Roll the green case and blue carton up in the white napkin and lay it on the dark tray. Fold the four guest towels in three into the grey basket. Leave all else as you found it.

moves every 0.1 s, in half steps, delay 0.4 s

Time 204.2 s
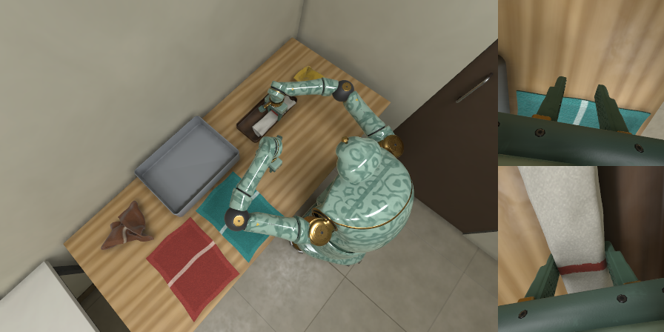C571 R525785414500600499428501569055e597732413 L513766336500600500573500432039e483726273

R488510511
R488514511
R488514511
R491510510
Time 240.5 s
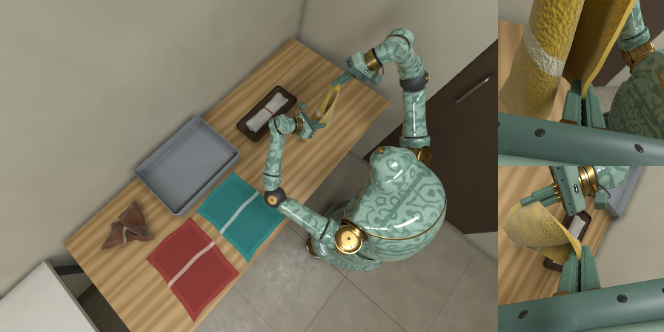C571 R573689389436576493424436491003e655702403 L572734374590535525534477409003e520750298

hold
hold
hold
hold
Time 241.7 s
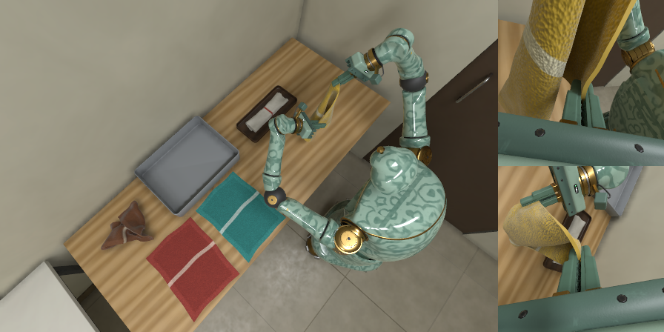C571 R573689389436576493424436491003e655702403 L572734374590535525534477409003e520750298

hold
hold
hold
hold
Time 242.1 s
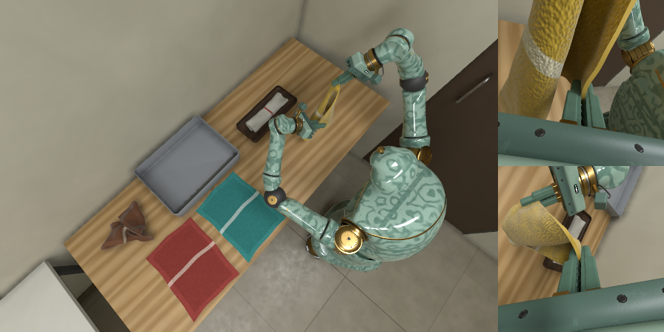C571 R573689389436576493424436491003e655702403 L572734374590535525534477409003e520750298

hold
hold
hold
hold
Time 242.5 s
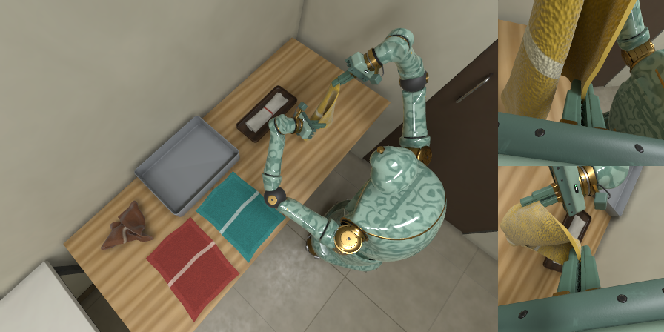C571 R573689389436576493424436491003e655702403 L572734374590535525534477409003e520750298

hold
hold
hold
hold
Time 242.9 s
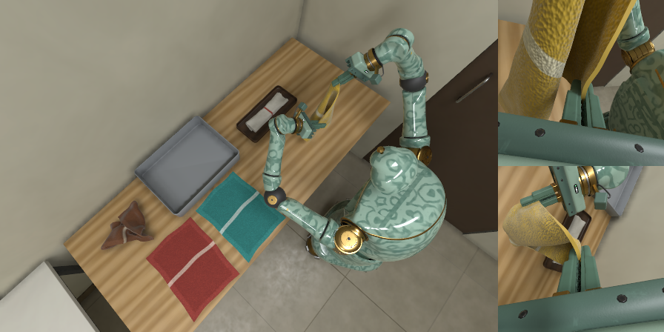C571 R573689389436576493424436491003e655702403 L572734374590535525534477409003e520750298

hold
hold
hold
hold
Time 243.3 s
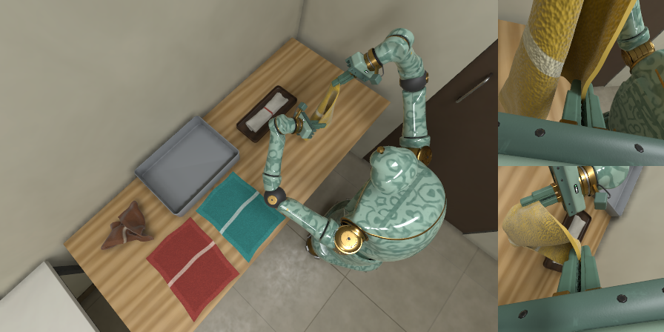C571 R573689389436576493424436491003e655702403 L572734374590535525534477409003e520750298

hold
hold
hold
hold
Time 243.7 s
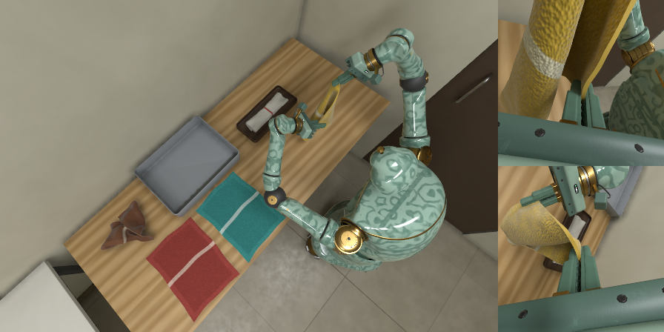C571 R573689389436576493424436491003e655702403 L572734374590535525534477409003e520750298

hold
R499498504500504500500 L494496500500498506500
R497498510500508500500 L487494502499494515500
R495498515500510500500 L479490501499492523500
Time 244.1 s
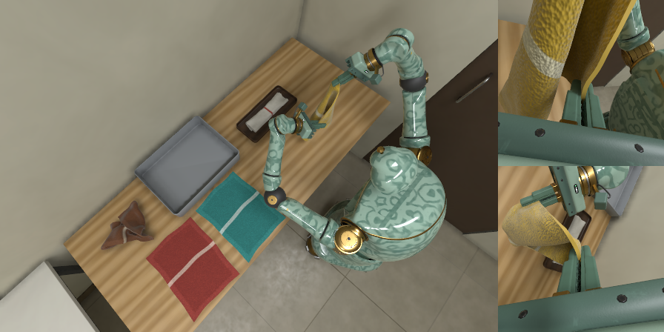C571 R573689389436576493424436491003e655702403 L572734374590535525534477409003e520750298

R494500519500514500500 L472490501498490527500
R493500521500516500500 L468488502499488529500
R493500523500516500500 L468488502499488529500
R494500523499518502500 L468484502499488529500
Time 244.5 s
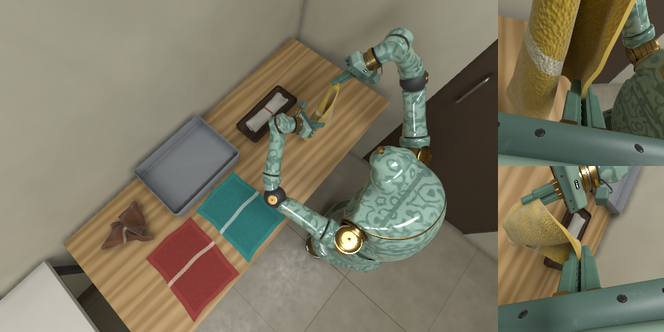C571 R572689390436577495424436495003e655701403 L570733374587541527538479410003e520748298

R495502522499518502500 L467484504501486530500
R495502522499516502500 L468484502501486530500
R493504521499516502500 L468482502501486530500
R494506523499518502500 L468482502501486528500
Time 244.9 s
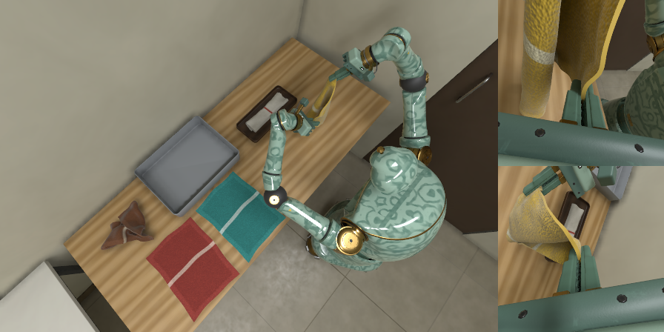C571 R570690395436577502423436504003e654701402 L564731374575558532548486413003e520737296

R494506523499518502500 L466482501501486528500
R495506522501516504500 L466480501503486528500
R496506520501516504500 L467478504503488528500
R496508520499518504500 L469478505503486528500
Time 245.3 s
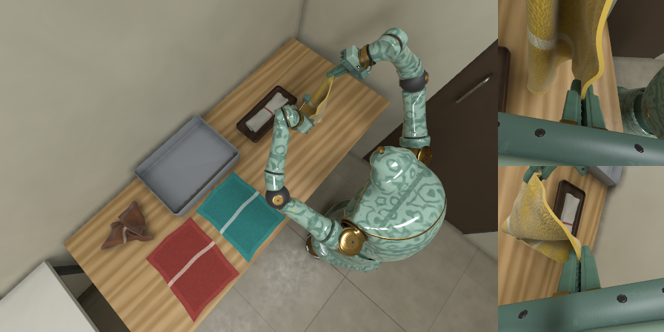C571 R569691400436576510425435513003e654701403 L557727375558572539558497418003e521727294

R496510520499518504500 L469476505503486528500
R494510519499516504500 L467476504505486529500
R494510519499516504500e493516508 L467476504505486529500
R492512518501516504500e493514508 L468476506506486527500
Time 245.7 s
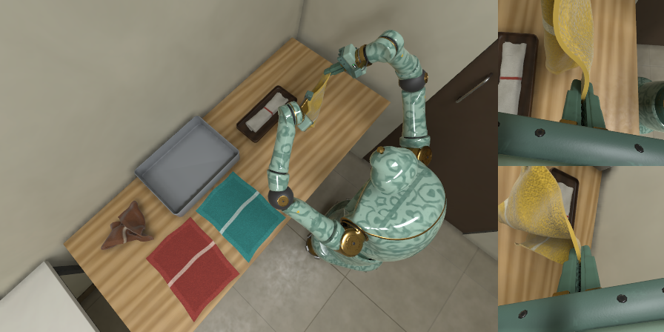C571 R568693405436575517429434522003e654702403 L549724376539581544564511424003e523718291

R491512516500516506500 L468474506506486527500
R492510516500516506500 L470474507508486528500
R492512516498516506500 L470474507508486528500
R491512516500516506500 L470476507508486528500
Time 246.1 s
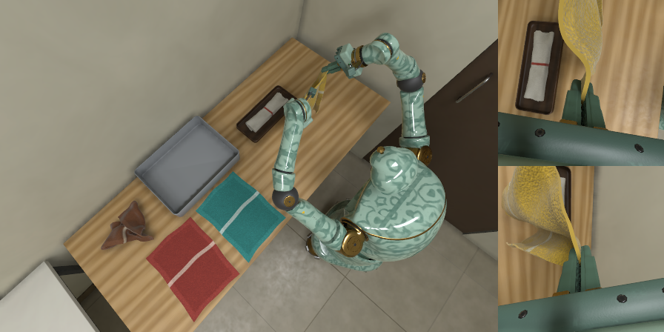C571 R566695409436573524433432531003e654704405 L542719377517585550568526431003e526711290

R489512515500516506500 L472474510508486528500
R489510513499516508500 L473474510508486528500
R489510513499514508500 L473474510510486527500
R489510513499514508500 L473474510510486527500
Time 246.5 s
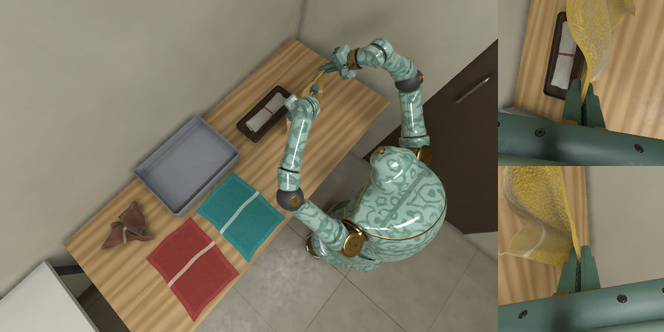C571 R564698413437571531440430539003e653706406 L536714379496584554568542440003e529705288

R487510513499516508500 L473476510510486527500
R488510511499516508500 L475476511510486528500
R488508511499514508500 L478478510510488527500
R489506509500510506500 L482480509510490522500
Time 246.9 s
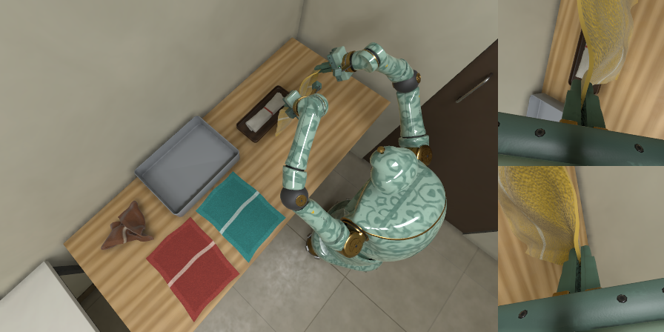C571 R561701417437568538448427545003e652708407 L530709381475578557564558449003e532701288

R492504506501508504500 L487486506508494515500
hold
hold
hold
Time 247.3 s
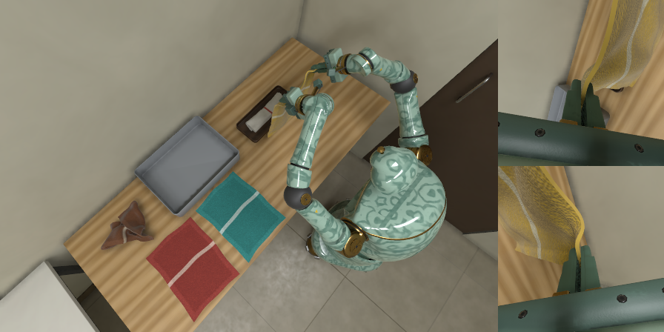C571 R559703419438565544458425550003e650710408 L525705384456568559556572459003e535699288

hold
L501498498
hold
hold
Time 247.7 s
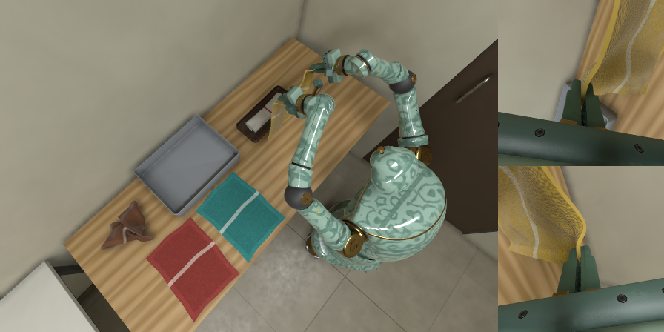C571 R558704420438564546460424551003e649710408 L524704384452564559553576462003e535698288

hold
hold
hold
hold
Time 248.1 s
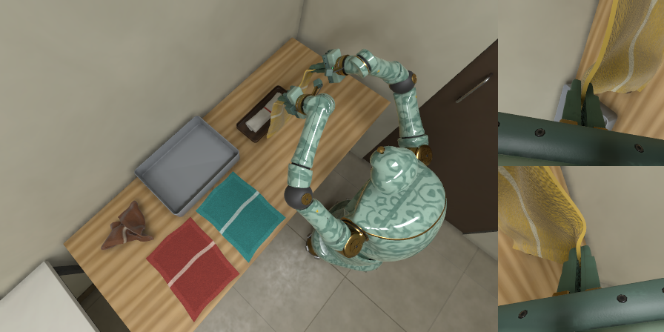C571 R558704420438564546460424551003e650710408 L524704384452564559553575462003e535698288

hold
hold
hold
hold
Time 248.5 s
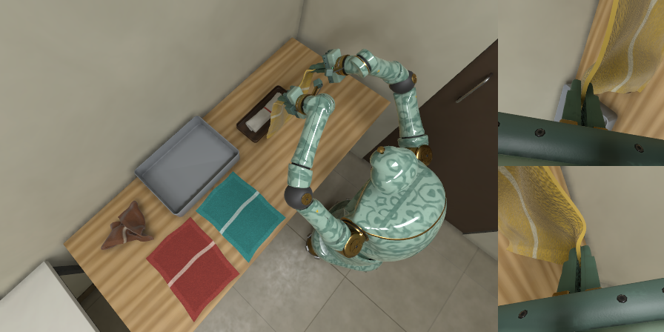C571 R558703420438564546460424551003e650710408 L524704384452564559553575462003e535698288

hold
hold
hold
hold
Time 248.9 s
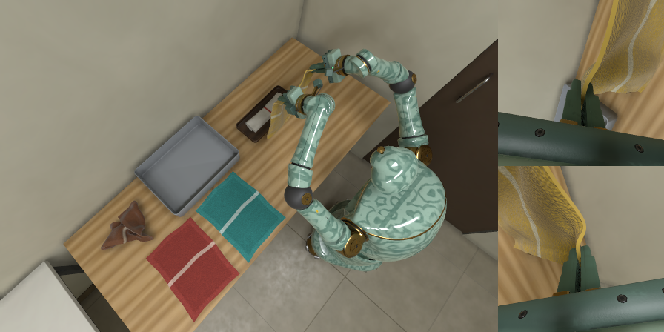C571 R558703420438564546460424551003e650710408 L524704384452564559553575462003e535698288

hold
hold
hold
hold
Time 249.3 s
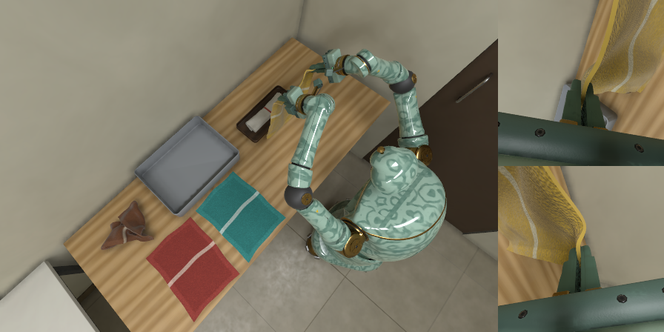C571 R558703420438564546460424551003e650710408 L524704384452564559553575462003e535698288

hold
hold
hold
hold
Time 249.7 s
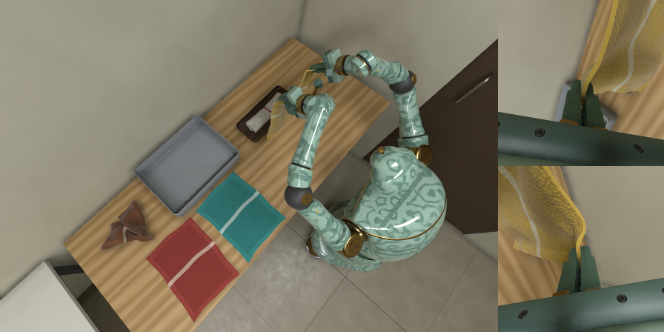C571 R558703420438564546460424551003e650710408 L524704384452564559553575462003e535698288

hold
hold
hold
hold
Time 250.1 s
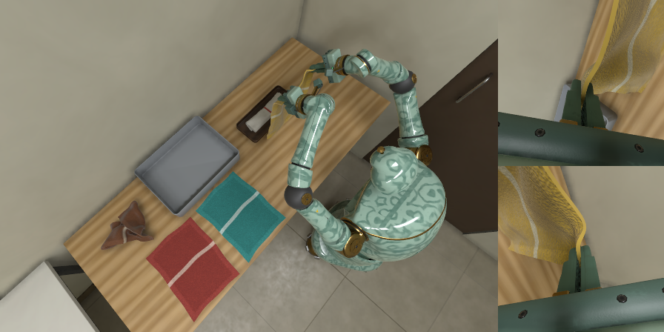C571 R558703420438564546460424551003e650710408 L524704384452564559553575462003e535698288

hold
hold
hold
hold
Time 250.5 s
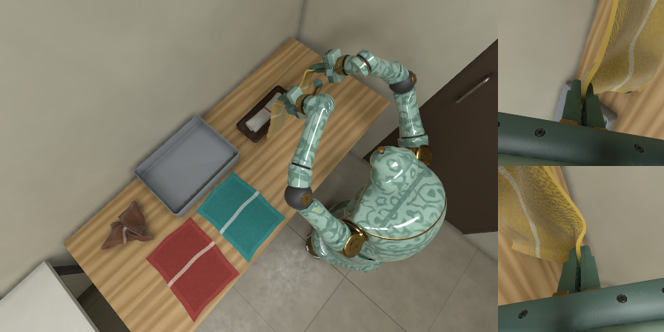C571 R558703420438564546460424551003e650710408 L524704384452564559553575462003e535698288

hold
R502512501503500497500 L499512497497498503500
R504526501504500493500 L497526495492500506500
R504540501503500490500 L499540496490500505500
R508546496502500488500 L501544492489500501500
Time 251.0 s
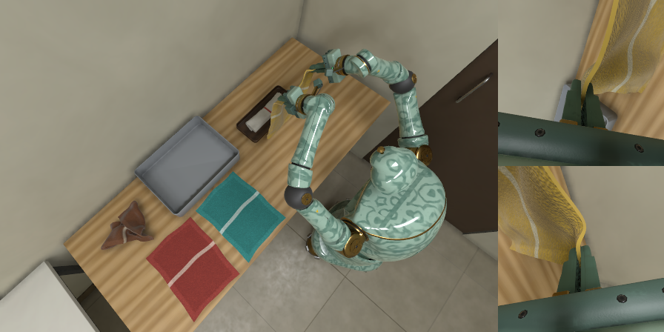C571 R558703420438564546460424551003e650710408 L524704384452564559553575462003e535698288

R517546487497500489500 L512544483490500497500
R528542478492500491500 L524542472492500493500
R535540471490500491500 L532540466492500493500
R536538468490500491500 L533538464490500491500
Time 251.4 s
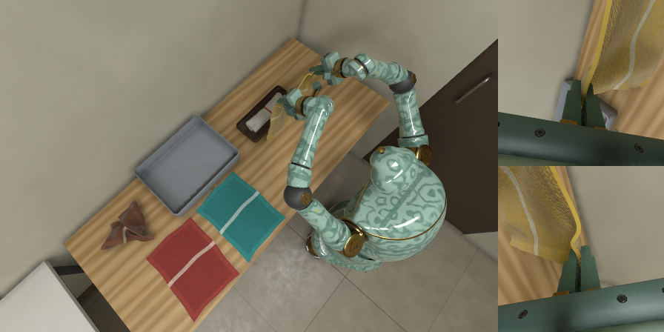C571 R558709420441565547456425549003e650712408 L523709384450566556552575458003e535699288

R534538467491500489500 L532538466489500490500
R533538469489500488500 L532538466489500488500
R533538469487500487500 L534538467487502487500e487512494
R533538469487500487500 L532538466487502487500
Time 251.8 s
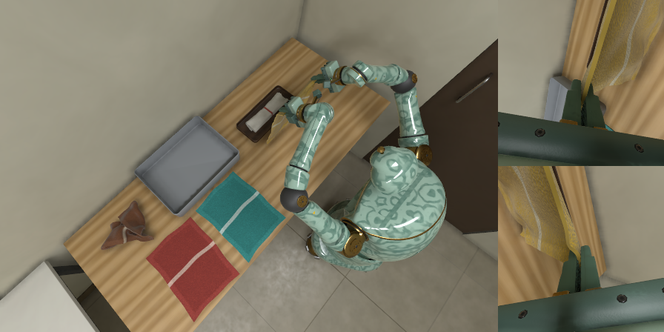C571 R563718417446571545451430552003e653714411 L527718379452571552554570454003e532700286

R534538467487500487500 L531538468487500487500
R534536467487500487500 L532536466487500487500
R535536469488500486500 L532536466487500487500
R533538469490500486500 L532538466489500488500
